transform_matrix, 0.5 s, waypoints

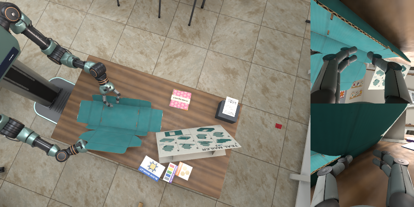R 665 -111 53, 58 81 -10, 81 -58 5, 48, tips 0 -32 145, 12 33 146, -12 33 146. L 653 112 81, 53 -46 -71, 59 81 -9, 23, tips 0 20 145, 12 -20 146, -12 -20 146. Base. Camera 1028 -61 1327, -11 22 -97, 90 43 -1
right matrix: 0.018 0.812 0.584 0.665 0.112 -0.582 0.806 -0.111 0.994 0.051 -0.101 0.053; gripper: 0.048; thumb: 0.000 -0.032 0.145; index: 0.012 0.033 0.146; middle: -0.012 0.033 0.146
left matrix: -0.615 0.587 0.527 0.653 0.374 0.805 -0.460 0.112 -0.695 -0.085 -0.714 0.081; gripper: 0.023; thumb: 0.000 0.020 0.145; index: 0.012 -0.020 0.146; middle: -0.012 -0.020 0.146
base: 0.000 0.000 0.000

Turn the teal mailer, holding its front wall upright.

right matrix: 0.019 0.812 0.584 0.666 0.113 -0.582 0.805 -0.112 0.993 0.051 -0.103 0.051; gripper: 0.050; thumb: 0.000 -0.034 0.146
left matrix: -0.806 0.281 0.521 0.658 0.063 0.916 -0.397 0.140 -0.589 -0.287 -0.755 0.094; gripper: 0.017; thumb: 0.000 0.018 0.145; index: 0.012 -0.016 0.146; middle: -0.012 -0.016 0.146
